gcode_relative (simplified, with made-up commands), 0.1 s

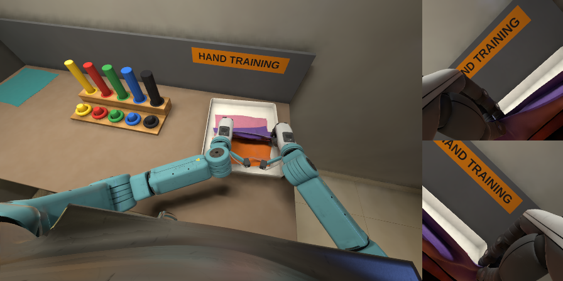R 508 -178 891, 53 2 -85, 85 3 53, 0, tips 14 32 124, 21 45 124, 5 44 124. L 503 7 891, 53 1 -85, -85 -3 -53, 1, tips 14 -40 124, 21 -54 125, 4 -59 124. Base. Head 9 57. Camera 117 10 1412, 53 8 -84, 15 -99 0

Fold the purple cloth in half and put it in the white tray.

T2 G91 G1 X0.0 Y0.0 Z0.0 A0.0 B0.0 C0.0 S0.3
